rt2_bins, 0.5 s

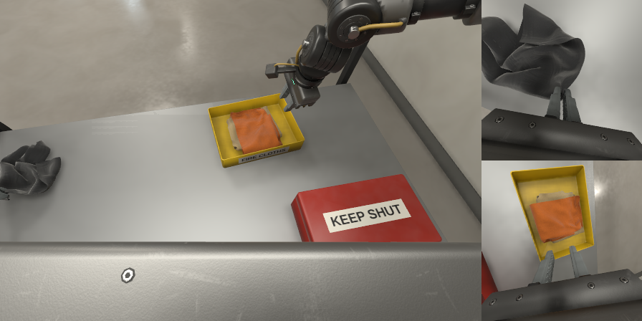R 562 -128 211, 28 16 -95, 91 26 31, 31. L 340 701 67, 6 0 -100, -89 -45 -5, 7. Base. Head 0 61. Camera 116 0 672, 48 0 -87, 0 -100 0

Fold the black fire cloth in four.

0 128 128 128 128 128 128 184 143 116 182 121 118 128 239 128 128 128 128 128
